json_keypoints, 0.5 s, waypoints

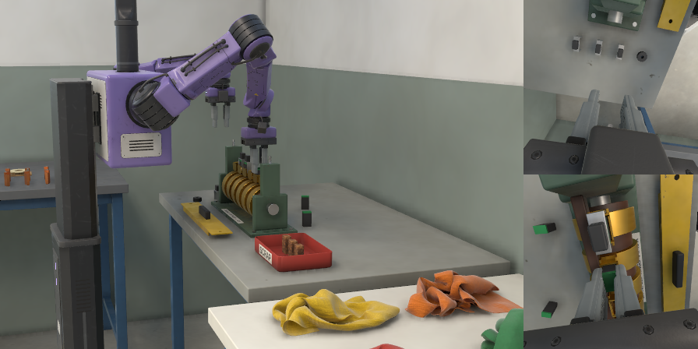R 413 -73 988, 0 0 -100, -100 7 0, 15. L 430 326 1081, 0 0 -100, -100 7 0, 30. Base. Camera -384 -2103 1356, 36 92 -17, 93 -37 0
{"right": {"points": [413.1, -73.1, 1108.5, 430.7, -74.5, 988.5, 395.6, -72.0, 988.4]}, "left": {"points": [430.3, 326.3, 1201.3, 405.5, 327.9, 1081.3, 455.0, 324.4, 1081.3]}, "base": [0.0, 0.0, 0.000]}

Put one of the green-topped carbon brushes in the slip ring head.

{"right": {"points": [412.6, -73.5, 1106.8, 440.0, -75.3, 986.9, 385.9, -71.4, 986.7]}, "left": {"points": [430.3, 326.5, 1201.5, 405.5, 328.0, 1081.5, 454.9, 324.5, 1081.5]}}
